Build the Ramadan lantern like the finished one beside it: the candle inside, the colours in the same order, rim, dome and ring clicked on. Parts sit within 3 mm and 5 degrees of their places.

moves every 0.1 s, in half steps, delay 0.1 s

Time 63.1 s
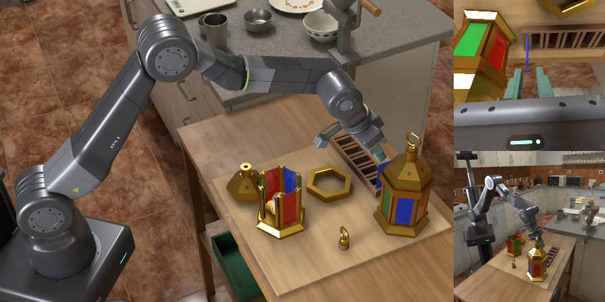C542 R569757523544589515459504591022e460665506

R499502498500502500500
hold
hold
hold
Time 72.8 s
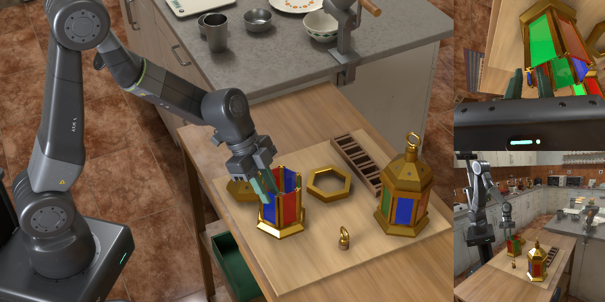C542 R506759496536589472561501579022e424640500

R501430502500502500540
R505408511502504499540
R517408535502504499540
R530428558500504500540
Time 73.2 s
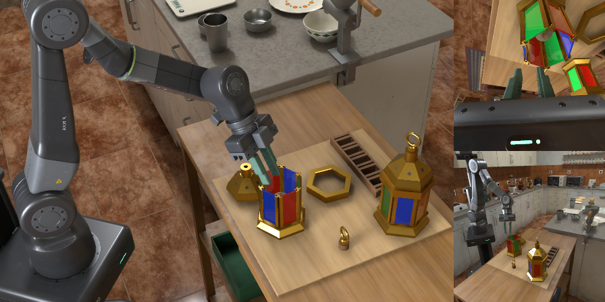C542 R507743498536589472562499578034e415637498

R543466577501504502540
R552502588501504502540
R556534587501504502527
R554552579500504500500
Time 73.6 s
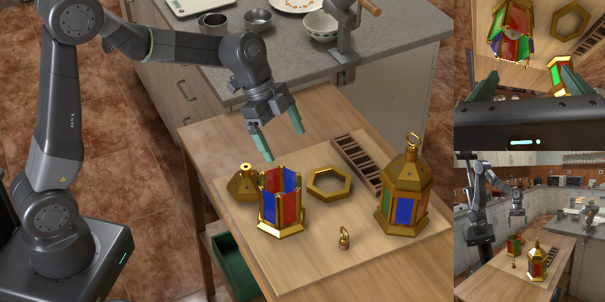C542 R517738516534590471565500576110e420640504

R553564569502506499500
R551574561
R548584547502504499500
R547590535502504499500
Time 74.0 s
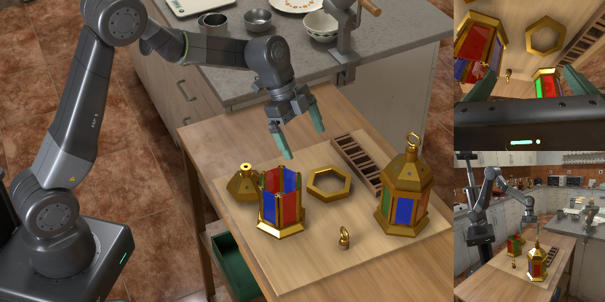C542 R528753530532590470567500574110e436650517

R542594520502504501500
R538590504502504501500
R526570495
R514544490
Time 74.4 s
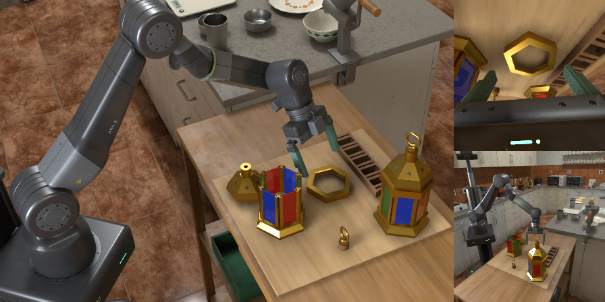C542 R538773534530591470570500572110e450664525

R504518493
R501504496
hold
hold
hold
